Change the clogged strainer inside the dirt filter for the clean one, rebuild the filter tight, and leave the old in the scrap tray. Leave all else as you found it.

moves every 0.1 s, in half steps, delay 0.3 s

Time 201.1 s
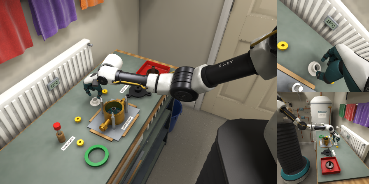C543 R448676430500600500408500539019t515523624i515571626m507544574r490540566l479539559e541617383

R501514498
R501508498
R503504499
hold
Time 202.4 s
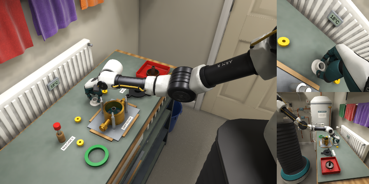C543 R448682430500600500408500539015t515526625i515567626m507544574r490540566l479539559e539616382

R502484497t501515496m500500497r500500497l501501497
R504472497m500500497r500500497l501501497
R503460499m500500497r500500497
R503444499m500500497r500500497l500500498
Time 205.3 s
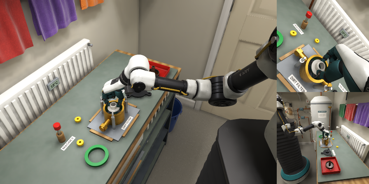C543 R474664405500600500401500514013t515527624i516566625m507545563r490543556l478542551e576629389

R499500497
R499502497
R499504497
R501502498
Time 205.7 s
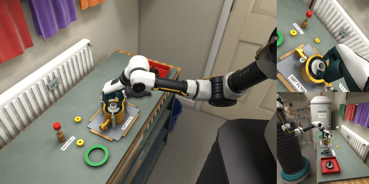C543 R474665405500600500401500514013t515527624i516566625m507545563r490543556l478542551e576629389

hold
hold
hold
hold
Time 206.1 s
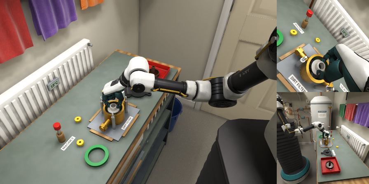C543 R474666405500600500401500514013t515527624i516566625m507545563r490543556l478542551e576630388

hold
R499498497
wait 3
R501504498
R501512498
R501518498
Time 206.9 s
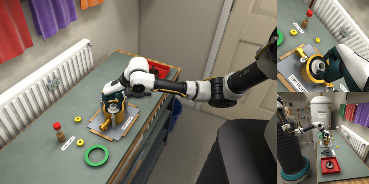C543 R474666405500600500401500514013t515527624i516566625m507545563r490543556l478542551e576630388

R501518498
R499514497
R499508497
hold
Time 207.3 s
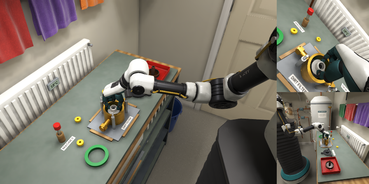C543 R474669405500600500401500514013t515527624i516566625m507545563r490543556l478542551e576630387

R501498498
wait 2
Rt501507498i501493498
R501496498t500499500i500499500
R501490498500498500500t500498500i500502500
R501482498t500497500i500503500
R499468497i500503500
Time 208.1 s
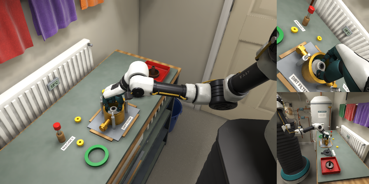C543 R474671405500600500401500514014t515526624i515566625m507545563r490543556l478542551e576631386

R499458497
R499448497i500502500m500499505r500498504l501498502
R500444496500498500500m500499506r500499503l501497503
R495444477500488500500m500500506r500498507l500499504
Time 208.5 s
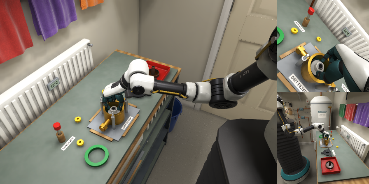C543 R474667404500600500401500513019t515523624i515569625m507545563r490543556l478542551e576630388

R488448452500474500500m499500506r500500504l500499503
R478460417500454500500m499500505r500500504
R472474389500440500500m500500502r500500502l500500502
R468496372500430500500m500500502r500500502l500500502
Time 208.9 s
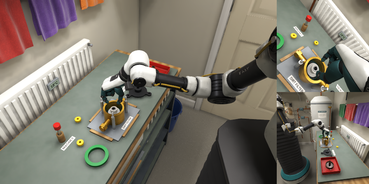C543 R473657402500600500400500508019t515523624i515571625m507544569r490541561l478540555e574628390

R466518371500428500500r500500502
R467554374500428500500l501500502
R467580379500430500500r500499501
R476586400500444500500l501500502
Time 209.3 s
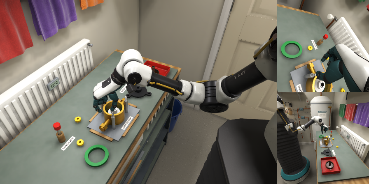C543 R468654381500600500405500468019t515523624i515571625m506544573r490541564l478539557e563632376

R482574429500460500500l500500501
R494556462500478500500
R499538486
R503518499
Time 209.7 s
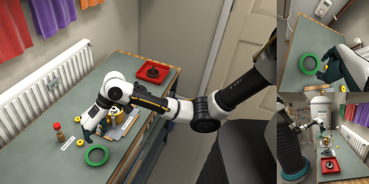C543 R462671358501600500429500429019t515523624i515571625m506544574r490540566l479539559e553633360

R503506499
hold
hold
R501496498
